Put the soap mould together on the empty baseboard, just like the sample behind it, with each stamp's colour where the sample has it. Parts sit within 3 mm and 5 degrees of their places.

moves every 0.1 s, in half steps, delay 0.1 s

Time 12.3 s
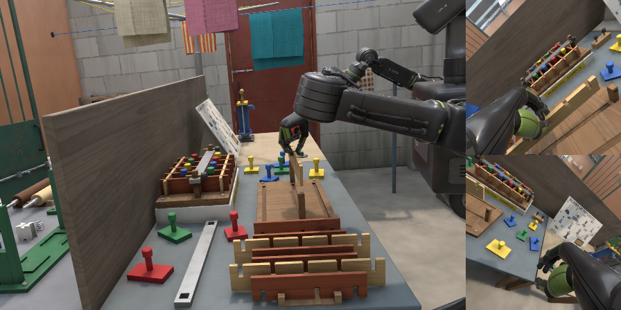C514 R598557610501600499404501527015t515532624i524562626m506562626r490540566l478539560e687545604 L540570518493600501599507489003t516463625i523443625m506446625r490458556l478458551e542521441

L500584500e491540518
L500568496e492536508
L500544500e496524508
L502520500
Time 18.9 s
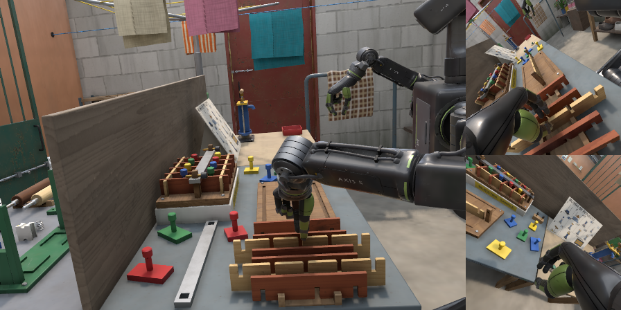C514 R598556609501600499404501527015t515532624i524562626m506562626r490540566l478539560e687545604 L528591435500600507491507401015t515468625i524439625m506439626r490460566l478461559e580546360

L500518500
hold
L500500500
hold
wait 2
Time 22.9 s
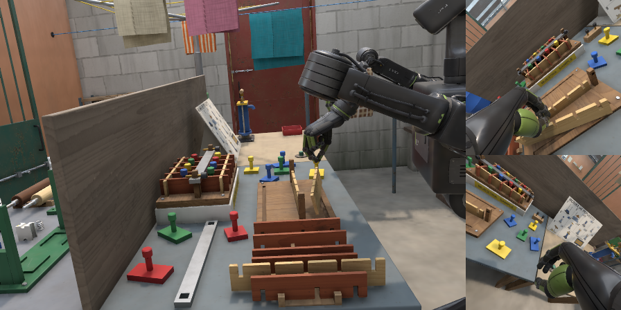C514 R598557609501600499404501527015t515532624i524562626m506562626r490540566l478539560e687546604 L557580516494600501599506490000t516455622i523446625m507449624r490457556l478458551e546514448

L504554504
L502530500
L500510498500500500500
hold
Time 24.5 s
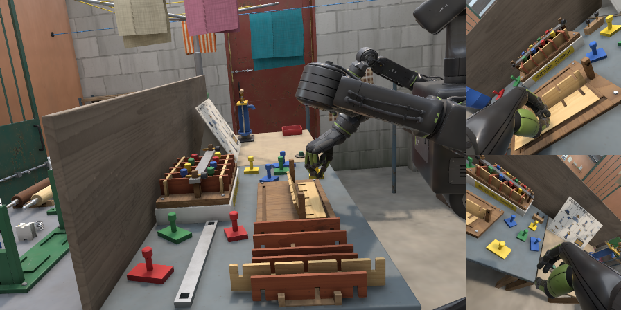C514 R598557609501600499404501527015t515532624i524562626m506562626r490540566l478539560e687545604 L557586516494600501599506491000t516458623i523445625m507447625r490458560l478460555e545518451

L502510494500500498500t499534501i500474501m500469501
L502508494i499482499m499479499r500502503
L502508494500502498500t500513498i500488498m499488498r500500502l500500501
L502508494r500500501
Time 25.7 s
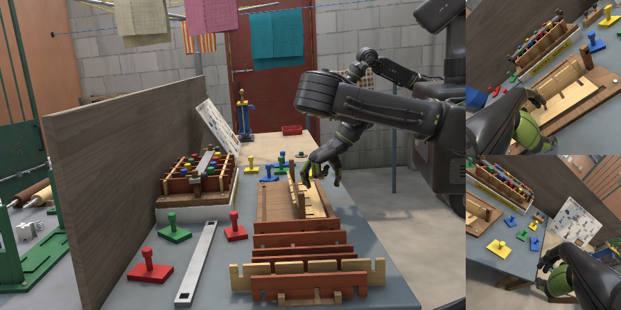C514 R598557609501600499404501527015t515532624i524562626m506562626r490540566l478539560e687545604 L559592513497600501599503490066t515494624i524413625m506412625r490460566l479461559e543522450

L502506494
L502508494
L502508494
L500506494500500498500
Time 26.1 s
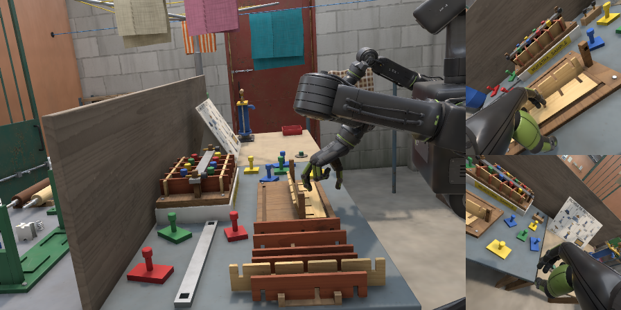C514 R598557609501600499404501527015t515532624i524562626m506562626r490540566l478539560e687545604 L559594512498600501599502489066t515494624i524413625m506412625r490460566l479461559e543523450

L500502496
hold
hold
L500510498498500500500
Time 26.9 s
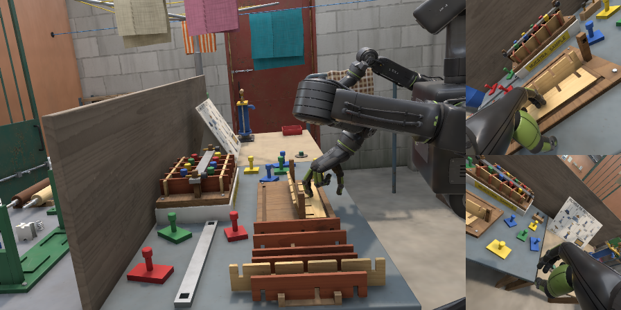C514 R598557609501600499404501527015t515532624i524562626m506562626r490540566l478539560e687545604 L560599512499600500599501489066t515494624i524413625m506412625r490460566l479461559e542526451

L518502497
L522500497500500498500m500502500e505496514
L522500497
L522500497m500503501
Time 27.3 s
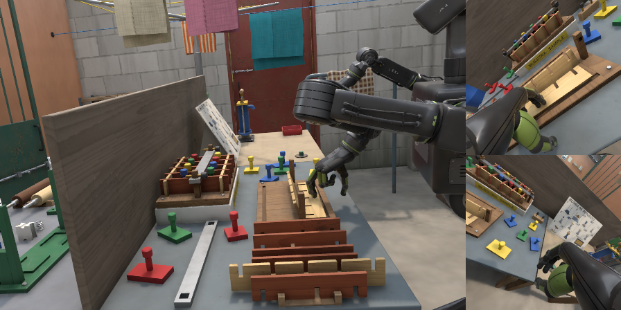C514 R598557609501600499404501527015t515532624i524562626m506562626r490540566l478539560e687546605 L564599511499600500599502489066t515494624i524413625m506411625r490460566l479461559e543525454

L520498497
L508488496
L492478500
L472478501m500499499
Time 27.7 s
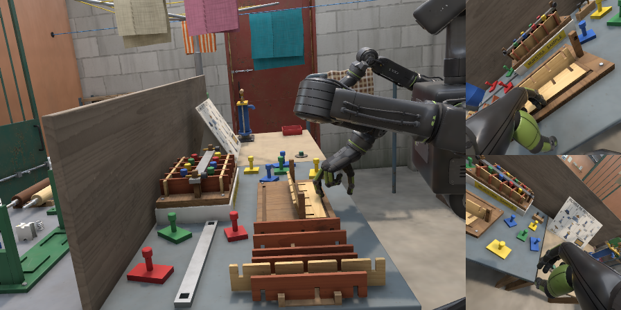C514 R598557609501600499404501527015t515532624i524562626m506562626r490540566l478539560e687546605 L567597511499600500599501489065t515494624i524413625m506414626r490460566l479461559e544524454

L458486500
L454492500
L460492503
L476494501
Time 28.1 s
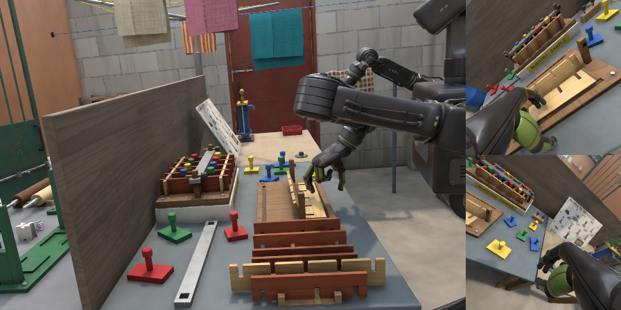C514 R598556609501600499404501527015t515532624i524562626m506562626r490540566l478539560e687546605 L558595512499600500599501489066t515494624i524413625m506413625r490460566l479461559e542523448

hold
hold
hold
hold
hold
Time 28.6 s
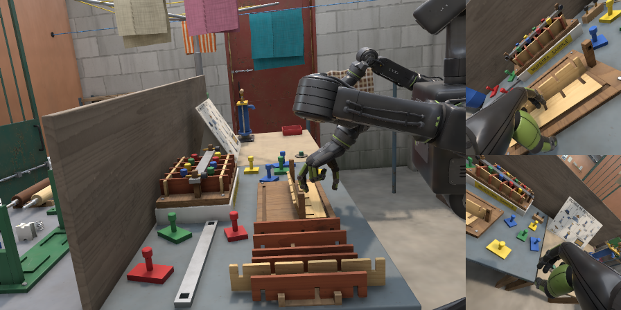C514 R598557609501600499404501527015t515532624i524562626m506562626r490540566l478539560e687546605 L556594512499600500599501489066t515494624i524413625m506413625r490460566l479461559e542523448

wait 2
L502504496490500502500
L502506494480500501500e511490532
L500508494476500503500
L500508492476500503500
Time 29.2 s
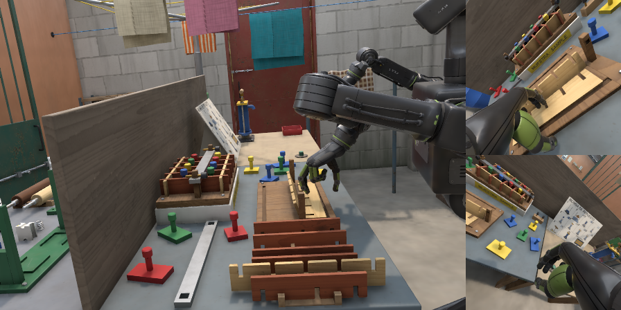C514 R598556609501600499404501527015t515532624i524562626m506562626r490540566l478539560e687546604 L557596511498599488599501489066t515494624i524413625m506413625r490460566l479461559e544522453

L500512492482500501500
L500514494488500502500
L504514496
L510508496e498520510
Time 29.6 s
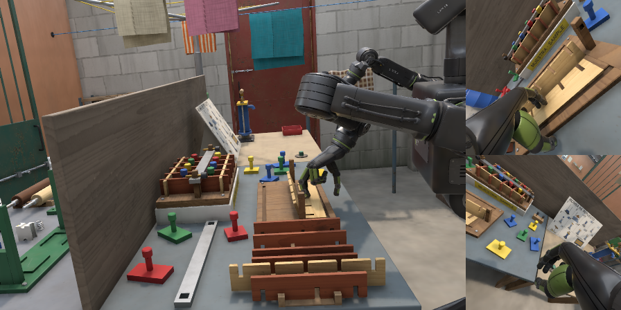C514 R598557609501600499404501527015t515532624i524562626m506562626r490540566l478539560e687546604 L557599510497598478599501489066t515494624i524413625m506413625r490460566l479461559e545523457

L518504497e496524508
L522502495e498524510
L524502495i499502501m500500501e500524512
L524502497e500522512
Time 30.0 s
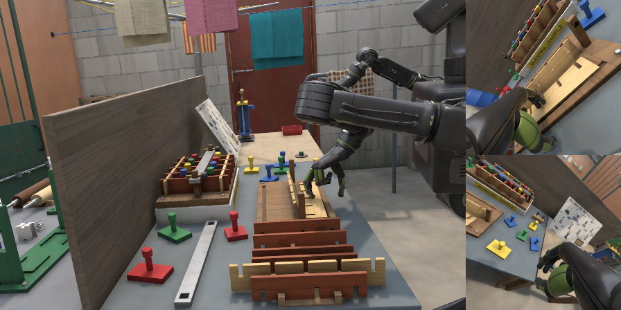C514 R598557609501600499404501527015t515532624i524562626m506562626r490540566l478539560e687545604 L561599509496598479599502489067t515494624i524411625m506412625r490460566l479461559e544528459

L524502497e500524512
L522500497i500505501e500522510
Le500514506
L504502498i501505500
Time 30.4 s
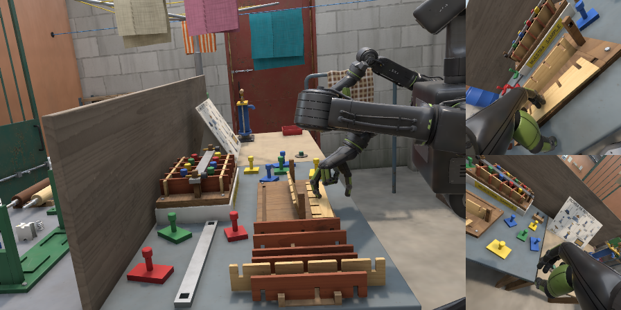C514 R599557609501600499404501527015t515532624i524562626m506562626r490540566l478539560e687545604 L565599509496598479599502489067t515494624i523411626m506412626r490460566l479461559e544532460

L502502498
hold
hold
Li500504500
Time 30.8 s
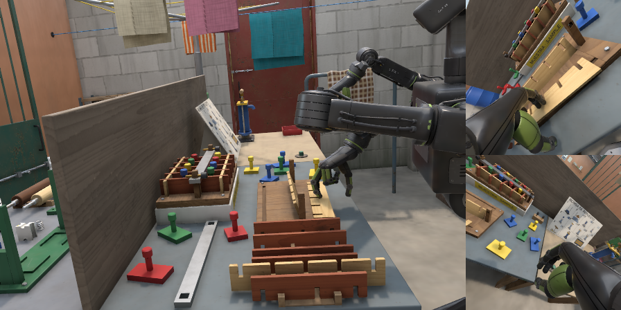C514 R598557609501600499404501527015t515532624i524562626m506562626r490540566l478539560e687545604 L565599509496598479599502489066t515494624i524412625m506412626r490460566l479461559e544532461

L500500498500502498500
L494490500504502498500e494504488
L486480501510502498500e493488476
L474482503518504499500i500499500e491472462
L466490507524504499500i500497500e492468456
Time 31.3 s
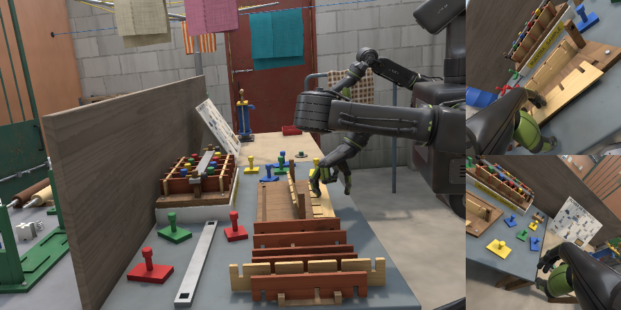C514 R598557609501600499404501527015t515532624i524562626m506562626r490540566l478539560e687546605 L563596510496599484599502488064t515494624i524416626m506412626r490460566l479461559e543529455

L466498507524504499500e490484456
L470498505522504499500e490498458
L482498501514502501500
hold
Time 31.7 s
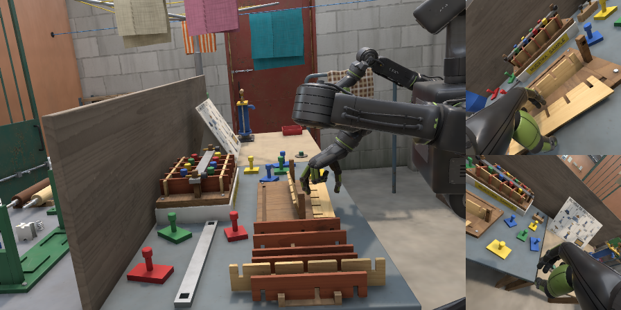C514 R598557609501600499404501527015t515532624i524562626m506562626r490540566l478539560e687546604 L556596512497600500599503485066t515494624i524413626m506412626r490460566l479461559e541527447

hold
hold
L500512498
L500522498500502502500
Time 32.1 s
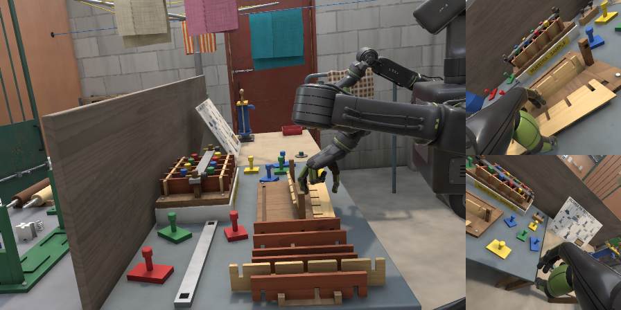C514 R598557609501600499404501527015t515532624i524562626m506562626r490540566l478539560e687545604 L556596512496600501599504486066t515494624i524413626m506412626r490460566l479461559e541528447

L500524498
L500518498
L500510498
hold
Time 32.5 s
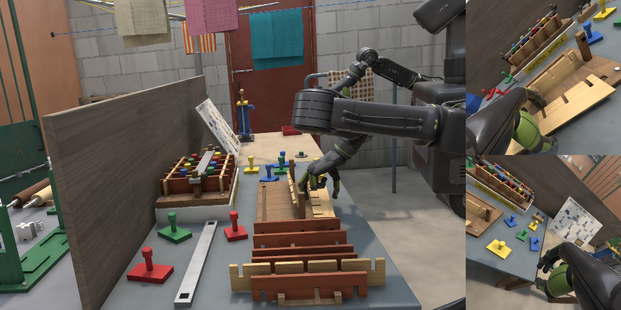C514 R598557609501600499404501527015t515532624i524562626m506562626r490540566l478539560e687545604 L556601512495600501599505485066t515494624i524413626m506413626r490460566l479461559e541531448

hold
Lt500494500i500504500m500505500
hold
Lt500494500i500504500
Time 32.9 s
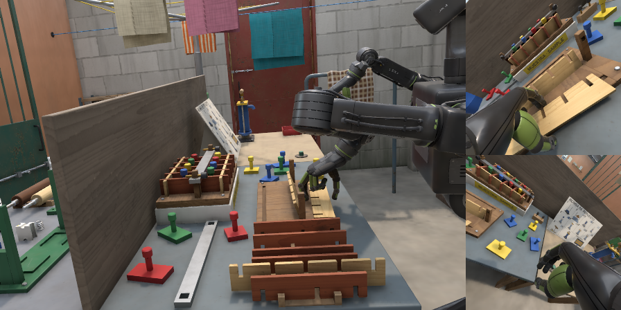C514 R598557609501600499404501527015t515532624i524562626m506562626r490540566l478539560e687545604 L556601512495600501599505485059t515490624i524416626m506415625r490460566l479461559e541531448

Lt500495500i500505500m500505500
Lt500496500i500505500m500505500
Lt500496500i500505500m500505500
Lt500501500i500499500m500505500
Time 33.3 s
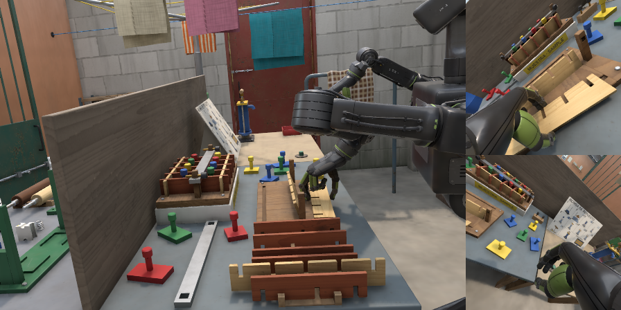C514 R598557609501600499404501527015t515532624i524562626m506562626r490540566l478539560e687545604 L556601512495600501599505485053t515487624i524419626m506420626r490460566l479461559e541531448

Li500499500m500505500
Lm500505500
Lt500495500i500503500m500502500
Lt501488499i500506499m500504499r500500498l500500498
Lt501482498i499509499m500507498r500500497
Lt501482498m500509498l501500497
Lt501482497i499509499m500510498r500500497
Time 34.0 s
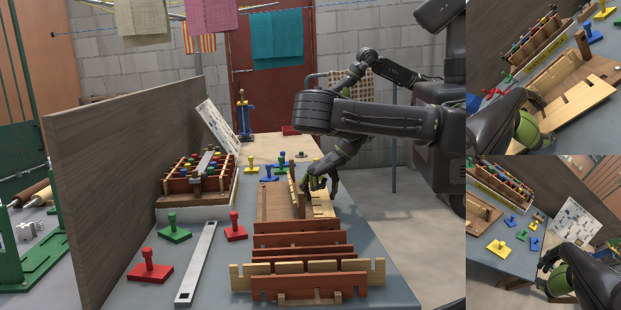C514 R598557609501600499404501527015t515532624i524562626m506562626r490540566l478539560e687546604 L556601512495600501599505485049t515485624i524420625m506420625r490460564l479460557e541531448

Lr500500497l501499498
Ll500500498
Li499510499r500500497l500500498
L500488500
L500466500r500500497l500500498
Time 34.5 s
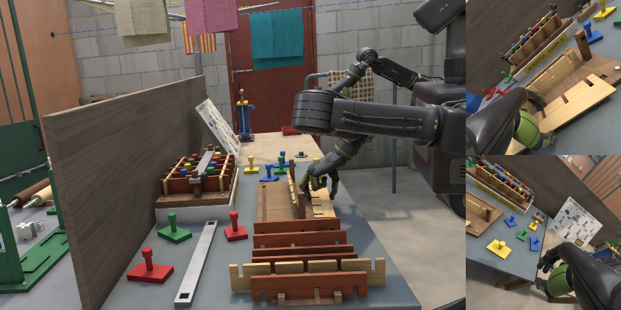C514 R598557609501600499404501527015t515532624i524562626m506562626r490540566l478539560e687546604 L556600512495600501599505485049t515485624i523421625m507421625r491460559l479460554e541530448

L498436498
L498408496e511444480
L489400486i500509499r499499499l500499499e511438464
L473404465500498500500
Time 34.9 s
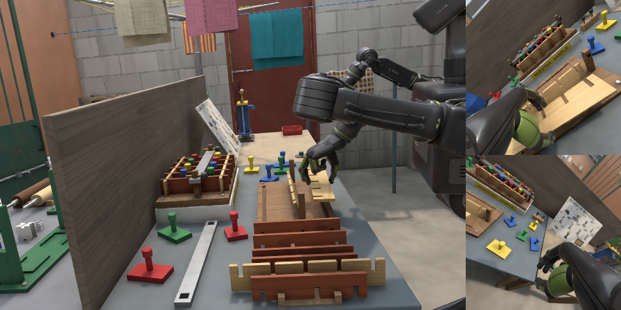C514 R598557609501600499404501527015t515532624i524562626m506562626r490540566l478539560e687545604 L555583511495600501599505485049t515485624i524421625m507421625r490460558l479460552e542520443

L452430440
L433466420500498500500i499509499r500499499l500499499
L423492409500496498500
L423500407e514518378
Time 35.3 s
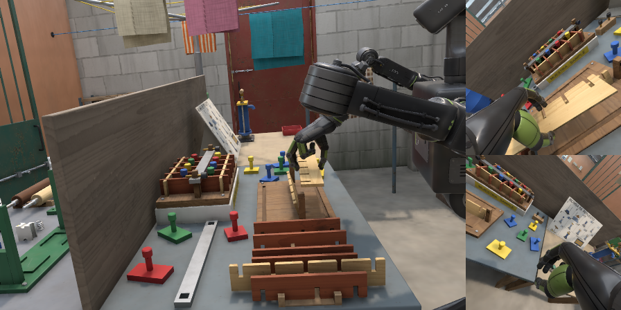C514 R598556609501600499404501527015t515532624i524562626m506562626r490540566l478539560e687545604 L542574495496600501599504487049t515485624i524421625m507421625r490459557l478459551e543519419

L423500407500498500500r500498499
L425498407
L423500407500496500500
L421500407
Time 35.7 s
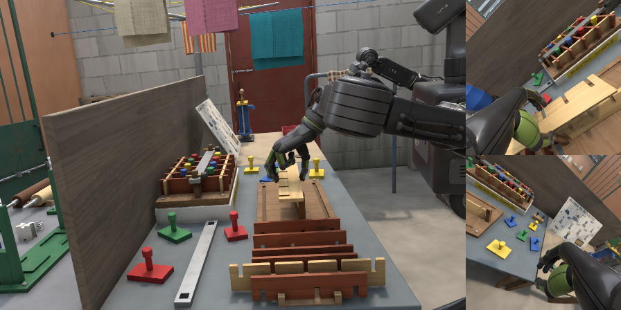C514 R598556609501600499404501527015t515532624i524562626m506562626r490540566l478539560e687546604 L525574475496600501599504489049t515485624i524421625m507421625r490457556l478458551e549525394

L423502407500496500500e545522418
L425504407
L433520420500498502500
L452550440500498502500
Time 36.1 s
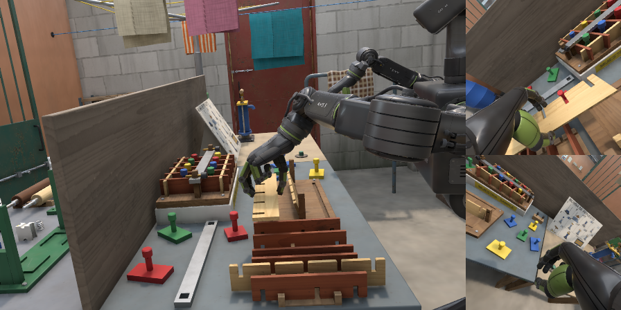C514 R598556609501600499404501527015t515532624i524562626m506562626r490540566l478539560e687545604 L509576456496600501599504490049t515485624i524421625m507421625r490457556l478458551e558531379

L471564463500498500500
L487556484
L498536498
L502514500
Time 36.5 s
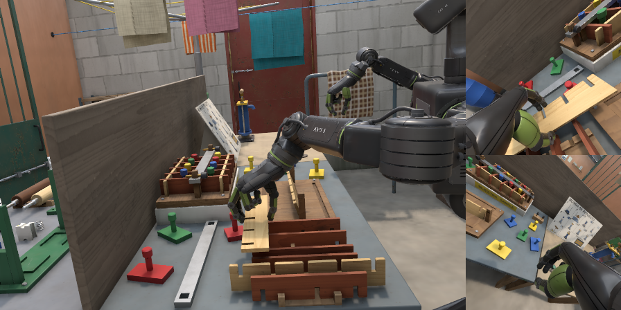C514 R598556609501600499404501527015t515532624i524562626m506562626r490540566l478539560e687545604 L505588451496600501600504491049t515485624i524421625m507421625r490457556l478458551e559536376

hold
hold
hold
L498510500500500502500
L498518502
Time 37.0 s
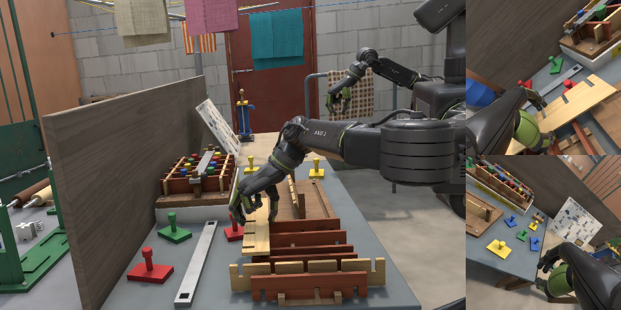C514 R598556609501600499404501527015t515532624i524562626m506562626r490540566l478539560e687545604 L505588451496600501600504491049t515485624i524421625m507421625r490457556l478458551e559537376

L500520502500500502500
L498514500
L500508500
hold
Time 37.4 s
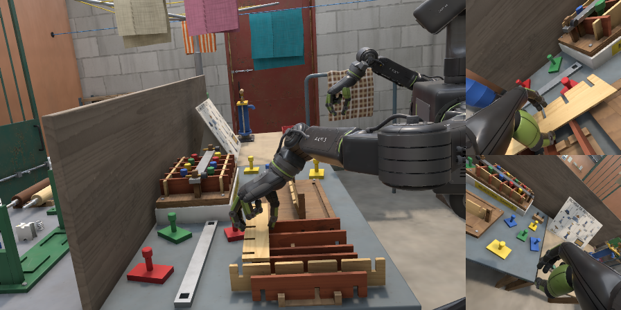C514 R598556609501600499404501527015t515532624i524562626m506562626r490540566l478539560e687545604 L505592452494600501599506491049t515485624i524421625m507421625r490457556l478458551e559538377

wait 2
Lt501491499i500504500m500504499
L498500498t500499500i500501500m500501500
Lt500502500i500498500m500498500
Lt500504500i500496500m500496500
Lt500508500i500492500m500492500r500501502l500501501
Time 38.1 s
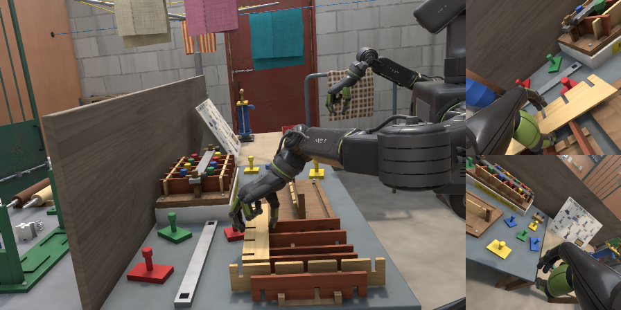C514 R598556609501600499404501527015t515532624i524562626m506562626r490540566l478539560e687545604 L505592452495600501599506491055t515488624i524418625m507418625r490457556l478458551e559538377

Lt500508500r500503503l501503503
Lt500505500i500496500m500496500r500501505l501502505
Lt500501500r500501503
Lr499499505l500500502
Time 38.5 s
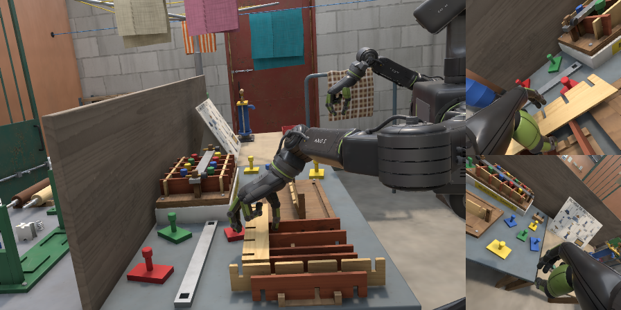C514 R598556609501600499404501527015t515532624i524562626m506562626r490540566l478539560e687545604 L505592452494600501599506491067t515494624i524412626m507412625r490459560l479461555e559538377

Lr500501505l500500502
Lr500501505
Ll500500502
L500490500l500500502
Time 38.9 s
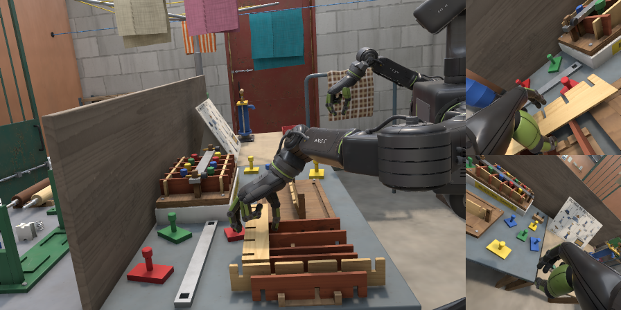C514 R598556609501600499404501527015t515532624i524562626m506562626r490540566l478539560e687545604 L505592452494600501599506491066t515494624i524412626m507412625r490460566l478461557e559538377

L500472500e502484500
L500460500l501500502e502480502
L500460498e504484498
L500470498
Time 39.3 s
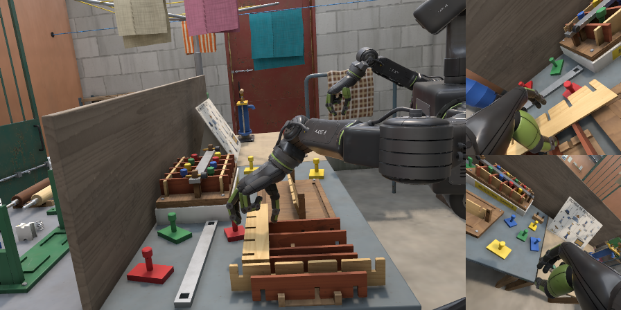C514 R598556609501600499404501527015t515532624i524562626m506562626r490540566l478539560e687546604 L505585452494600501599506491066t515494624i524412626m507412625r490460566l479461560e560535377

hold
L498496500
hold
hold
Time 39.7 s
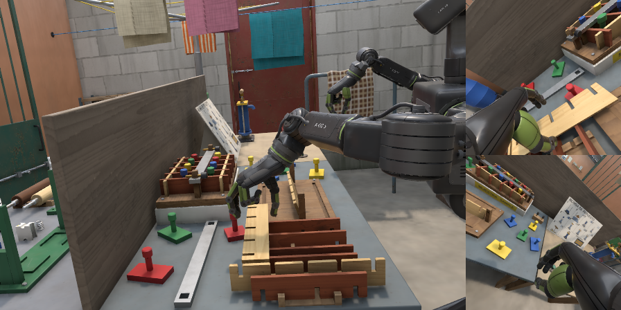C514 R598556609501600499404501527015t515532624i524562626m506562626r490540566l478539560e687546604 L505583452494600501599506491066t515494624i524412626m507412625r490460566l479461560e560534377

hold
L494496500500498488500t500494500i500506500m499506500
L488494500499498474500t500488500i500512500m499512500
L482494501498500458500t500488500m500512500
L478498501496502446500t500489500i500511500m500511500
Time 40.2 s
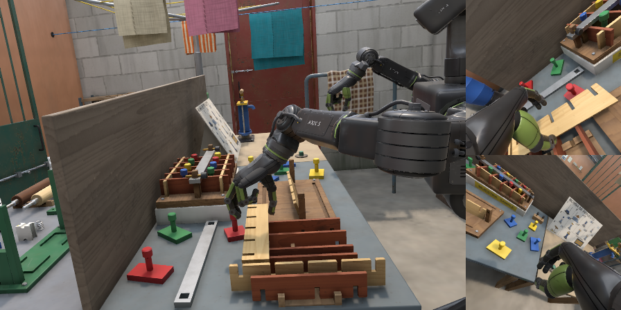C514 R599556609501600499404501527015t515532624i524562626m506562626r490540566l478539560e687546604 L504583452508600500599492492051t515486624i524420626m506420625r490460566l479461560e556532381

L474502503494500440500t500498500i499502500m500502500
L474504503494500436500t501489498i499507499m500506499r500500498l500500498
L476502503496500438500t501500500i500501500m500501500r499500500l500500499
L480504501496500446500t501490498i500507499m500506499r500500499l500500499
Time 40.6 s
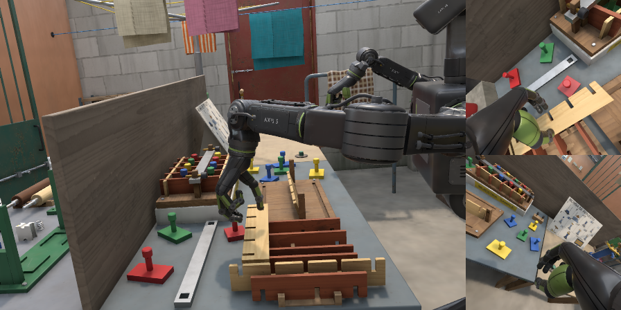C514 R598556609501600499404501527015t515532624i524562626m506562626r490540566l478539560e687546604 L500583453552585496585448493033t515477624i523428625m506428625r490460565l479461559e546532397

L486506501497500460500t500503500i500499500m500499500r500500501l500500501e469504575
L490506500499500472500t500492499i499504499m500504499r500500499l500500499
L494502498499500486500t499504501i500498500m500499500r500500501l500500501
Lm500499501
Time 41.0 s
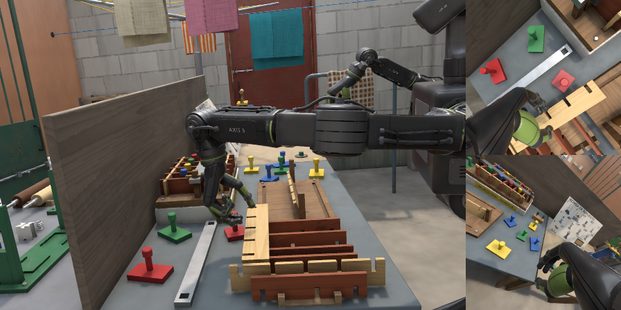C514 R598557609501600499404501527015t515532624i524562626m506562626r490540566l478539560e687546604 L498584453574567495567426493027t516473623i523431625m506431624r490460565l478461559e541534410

Li501498501m500498501
hold
hold
L498500498
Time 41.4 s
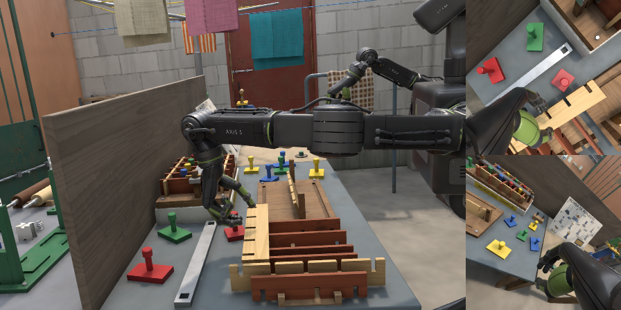C514 R598557609501600499404501527015t515532624i524562626m506562626r490540566l478539560e687546604 L498584453574567494567426494033t515477624i524429626m506429625r490460566l478461560e541534410

L498504498498502500500
L498516498
L500528498
L500532498
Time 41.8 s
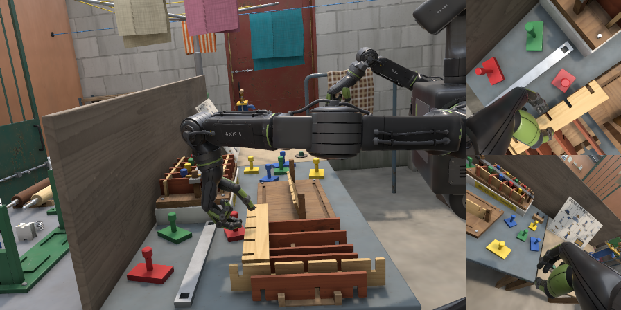C514 R598557609501600499404501527015t515532624i524562626m506562626r490540566l478539560e687546604 L498587453574567493567426494033t515477624i524429626m506429625r490460566l478461560e541535411

L500530498
L504522498
L508516498
L512508496
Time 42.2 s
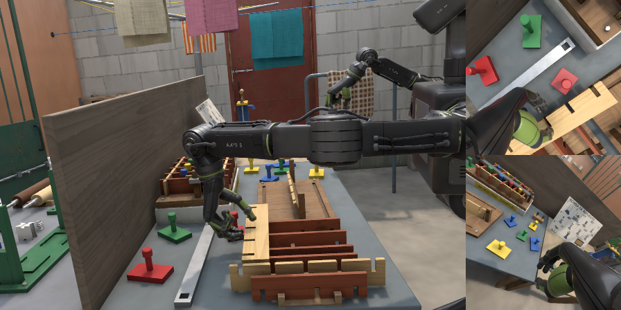C514 R598557609501600499404501527015t515532624i524562626m506562626r490540566l478539560e687546604 L498593453574567493567426494033t515477624i524429626m506429625r490460566l478461560e540538410

L514502497
L516498497
L516496497
L510494496
